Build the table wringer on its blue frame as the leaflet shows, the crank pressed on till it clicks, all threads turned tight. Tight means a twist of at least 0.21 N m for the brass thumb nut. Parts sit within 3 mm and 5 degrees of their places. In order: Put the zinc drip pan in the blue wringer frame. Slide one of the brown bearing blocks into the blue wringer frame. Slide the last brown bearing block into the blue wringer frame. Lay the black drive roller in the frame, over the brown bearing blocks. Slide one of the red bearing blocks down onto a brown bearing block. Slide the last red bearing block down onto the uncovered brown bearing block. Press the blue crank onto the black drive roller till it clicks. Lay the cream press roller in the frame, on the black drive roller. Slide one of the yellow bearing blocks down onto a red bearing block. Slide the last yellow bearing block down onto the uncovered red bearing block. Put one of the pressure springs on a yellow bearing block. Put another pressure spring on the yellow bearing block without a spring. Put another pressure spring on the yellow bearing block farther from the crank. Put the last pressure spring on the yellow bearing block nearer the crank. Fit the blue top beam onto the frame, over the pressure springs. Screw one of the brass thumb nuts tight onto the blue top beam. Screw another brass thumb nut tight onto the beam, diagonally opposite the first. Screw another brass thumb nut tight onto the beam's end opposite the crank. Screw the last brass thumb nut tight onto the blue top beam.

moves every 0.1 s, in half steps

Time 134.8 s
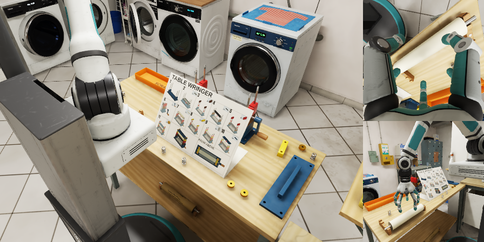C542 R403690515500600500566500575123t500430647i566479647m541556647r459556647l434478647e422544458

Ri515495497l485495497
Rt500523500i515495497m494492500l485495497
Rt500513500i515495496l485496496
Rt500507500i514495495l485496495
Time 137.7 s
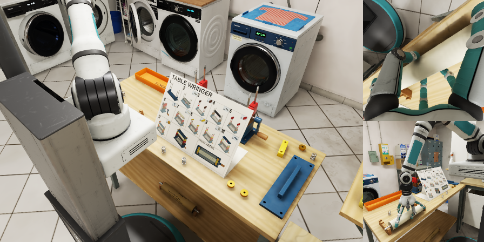C542 R403710515500600500566500575065t500472647i611464630m527538649r473538649l388464629e418558467

Rt500503500m494491500r506491500
Rt500504500m494491499r506491499
Rt500504499m494490498r506491499
Rt500505498m494490498r506490498
Rt500506497
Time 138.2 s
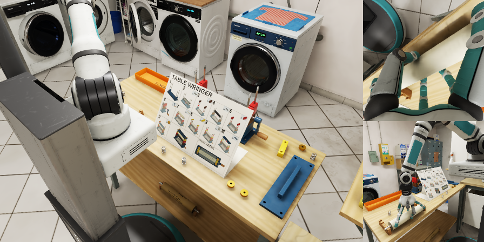C542 R403709515500600500566500575057t500472648i611464630m524533650r476533650l388464629e419558467

Rt500507496
Rt500508495m495492498r505492498
Rt500509494r504492498
R500496496
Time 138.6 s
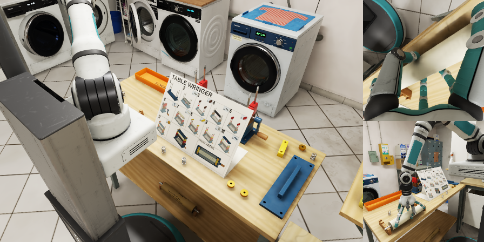C542 R403710515500600500566500575057t500473646i611464630m524533650r476533650l388464629e419558467

R501482497
R501466497
R504444496
R513430491
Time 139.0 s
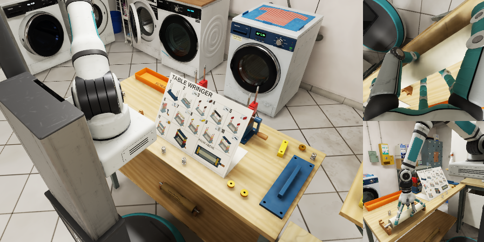C542 R403704514500600500566500575057t500472645i611464630m524533650r476533650l388464629e420553464

R533420481500502500500
R551418472
R571420462500502500500
R584422454
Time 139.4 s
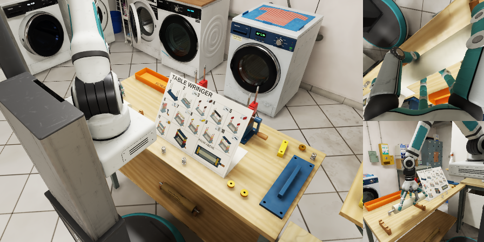C542 R414688509500600500567500574057t500472645i611464630m524533650r476533650l388464629e428539455

R591422454500502500500
R595422457
R598422464499500498500
R600422468499498498500
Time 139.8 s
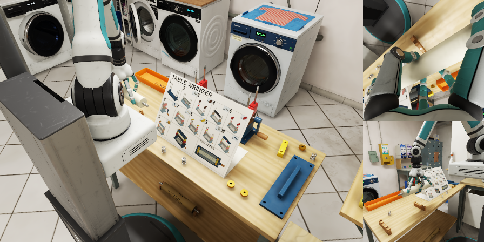C542 R431674501499600501567500574057t500472646i611464630m524533650r476533650l388464629e439527440

R601422474499496498500
R604422480499494498500
R605422486499494498500
R606424488499494498500
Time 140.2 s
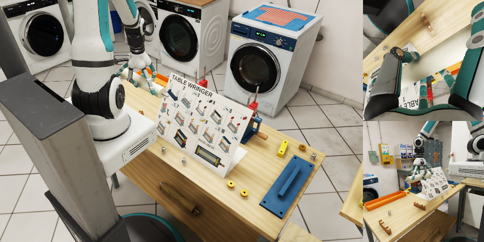C542 R457656496499600501565500576057t500472646i611464630m524533650r475533650l388464629e447520425

R608424493499492498500
R612426496499490498500
R614434497499492498500
R617442497499494498500
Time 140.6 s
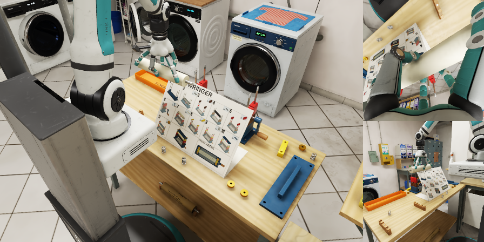C542 R480642494499600500560501580057t500472646i611464630m524533650r476533650l388464629e452518418

R620452498501496497500
R624462498501498497500
R626476497
R627492499499504498500
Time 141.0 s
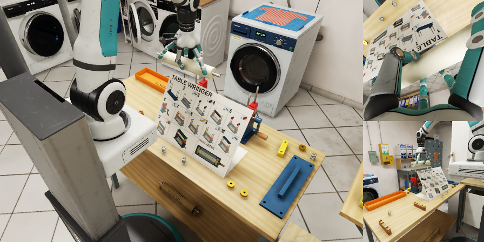C542 R504635494499600500558500581057t500472646i611464630m524533650r476533650l388464629e460520421

R625508500499508498500
R623520499501508497500
R611522498501508497500
R596522499501508497500
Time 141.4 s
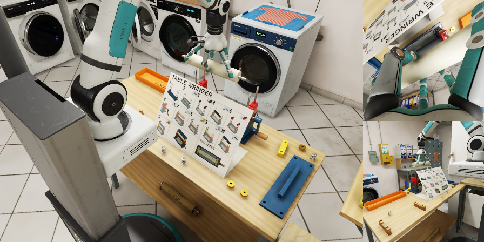C542 R533639495499600500563501578057t500472646i611464630m524533650r475533650l388464629e474527428

R573530499501508497500
R554540500
R531556500
R515568499502502499500
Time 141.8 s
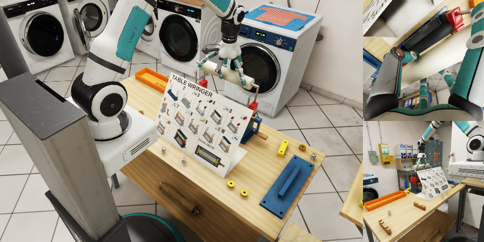C542 R546647495500600500565500576057t500472645i611464630m524533650r475533650l388464629e483534434

R504566498
R499556498
R499540498
R498526496
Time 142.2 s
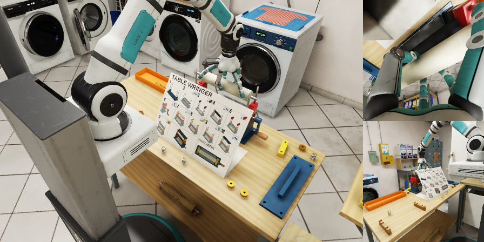C542 R547663495500600500566500575057t500472645i611464630m524533650r475533650l388464629e488540438

R498510496
hold
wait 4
R499492498
hold
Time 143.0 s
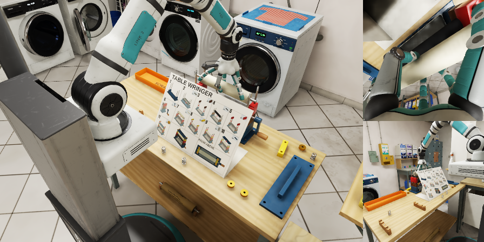C542 R547665495500600501566500575057t500472645i611464630m524533650r475533650l388464629e488540438

hold
hold
R502496495496500497500
R504498494495498494500
R504500496494498492500
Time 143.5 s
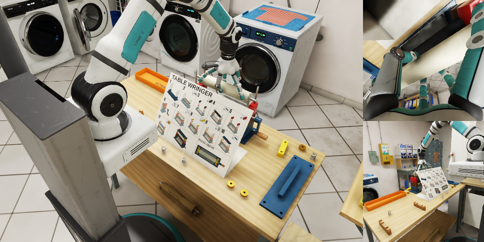C542 R547666495501600499566500575057t500472645i611464630m524533650r476533650l388464629e488541439

R503502496495500494500
R499508498
R497510499
R495506503
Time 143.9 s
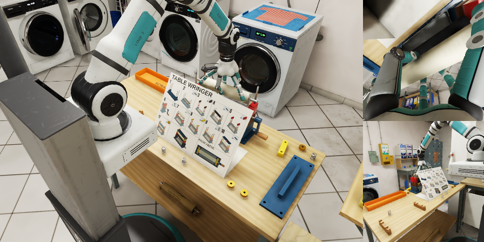C542 R548668495505600496566500575057t500472645i611464630m524533650r476533650l388464629e488542440

R493500504
R495498503503498501500
R499500498504498504500
R500502496505500506500
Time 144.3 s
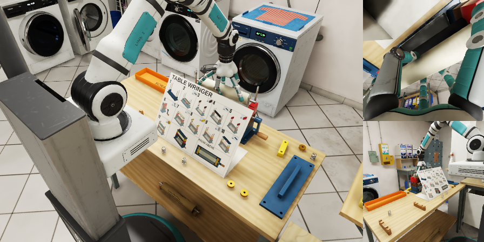C542 R547670496503600497565500576057t500472645i611464630m524533650r476533650l388464629e489543441

R500502496504502504500
R503508496504500503500
R502514495
R502514495
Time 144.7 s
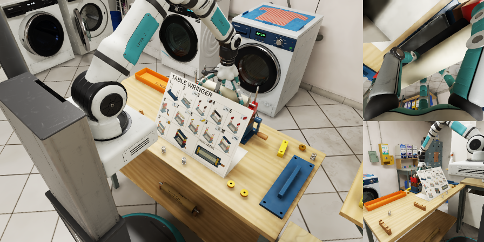C542 R547673495501600499565500576057t500472645i611464630m524533650r476533650l388464629e490544441

R501510497
hold
R499496498
hold
